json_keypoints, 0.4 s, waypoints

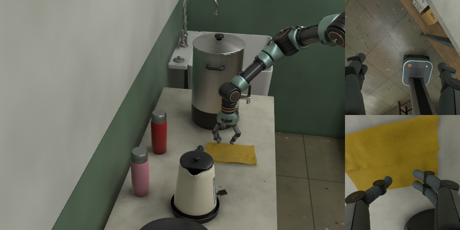R 270 -577 51, 1 0 -100, 61 -79 1, 37, tips 0 -28 145, 12 27 146, -12 26 146. L 544 237 161, 0 0 -100, 0 -100 0, 126, tips 0 75 145, 12 -74 147, -12 -74 147. Camera 1381 611 1161, -49 -70 -52, -82 57 0
{"right": {"points": [269.2, -576.7, 171.5, 252.8, -554.7, 51.2, 287.4, -599.8, 51.7], "thumb": [0.0, -27.5, 145.3], "index": [11.5, 26.5, 146.5], "middle": [-11.5, 26.3, 146.4]}, "left": {"points": [544.7, 236.5, 281.3, 544.5, 163.7, 161.2, 544.5, 309.8, 161.5], "thumb": [0.0, 75.2, 145.4], "index": [11.5, -74.1, 146.5], "middle": [-11.5, -74.1, 146.5]}}

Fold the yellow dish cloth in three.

{"right": {"points": [299.0, -631.3, 171.7, 294.5, -605.2, 51.2, 304.2, -661.7, 52.2], "thumb": [0.0, -27.5, 145.6], "index": [11.5, 26.5, 146.4], "middle": [-11.5, 26.3, 146.3]}, "left": {"points": [544.9, 236.8, 281.0, 544.8, 163.8, 161.0, 544.8, 309.9, 161.1]}}
